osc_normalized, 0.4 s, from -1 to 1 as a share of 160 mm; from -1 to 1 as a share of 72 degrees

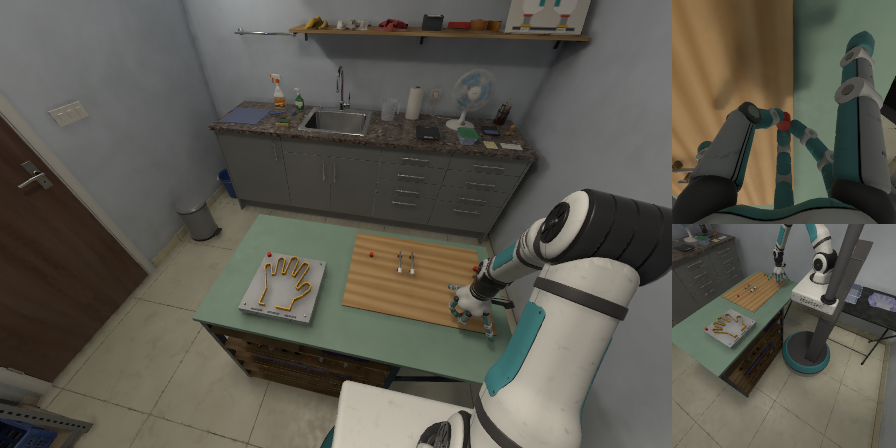R 490 -150 894, 0 0 -100, -53 85 0, 11, tips 0 -14 145, 98 -32 141, 8 11 146, -8 11 146, -103 -33 138. Base. Head 11 44. Camera 23 201 1714, 70 14 -70, 20 -98 0

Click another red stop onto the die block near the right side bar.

[-0.104, 0.537, 0.094, 0.004, -0.002, 0.065, 1.00, 0.000, 0.000, 0.000, 0.000, 0.000, 0.000, 0.000, 0.000, 0.000, 0.000, 0.000, 0.000, 0.024, 0.008, 0.014, 0.000, 0.000, 0.000, 0.000, 0.000]
